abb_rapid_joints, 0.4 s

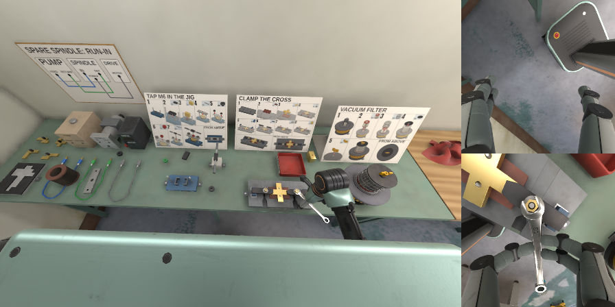R joints -18 22 123 16 -104 65, 317 -328 929, 0 -10 -99, 58 -81 8, 8, tips 0 -14 130, 12 11 131, -12 11 131. L joints -58 32 123 18 -62 69, 108 330 832, 0 0 -100, -64 -77 0, 126, tips 0 75 145, 12 -74 147, -12 -74 147. Torso joints 861. Base. Camera 120 2 1609, 54 2 -84, 3 -100 0
T_ROB_R: MoveAbsJ [-17.9,22.2,123.0,15.7,-103.9,65.1], vmax, fine, tool0;
T_ROB_R: g_MoveTo 7.6;
T_ROB_R: Set_thumb [0.0,-13.8,129.9];
T_ROB_R: Set_index [11.5,10.9,131.0];
T_ROB_R: Set_middle [-11.5,10.8,130.9];
T_ROB_L: MoveAbsJ [-58.1,31.8,122.6,18.5,-61.7,68.8], vmax, fine, tool0;
T_ROB_L: g_MoveTo 126.1;
T_ROB_L: Set_thumb [0.0,75.1,145.5];
T_ROB_L: Set_index [11.5,-74.1,146.5];
T_ROB_L: Set_middle [-11.5,-74.1,146.5];
Set_torso [861.1];
Set_base [0.0,0.0,0.0];

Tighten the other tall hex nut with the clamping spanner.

T_ROB_R: MoveAbsJ [-19.5,25.5,123.7,18.4,-102.6,67.0], vmax, fine, tool0;
T_ROB_R: g_MoveTo 0.0;
T_ROB_R: Set_thumb [0.0,-4.1,123.0];
T_ROB_R: Set_index [11.5,1.7,125.8];
T_ROB_R: Set_middle [-11.5,1.4,125.0];
Set_base [0.1,0.0,0.0];
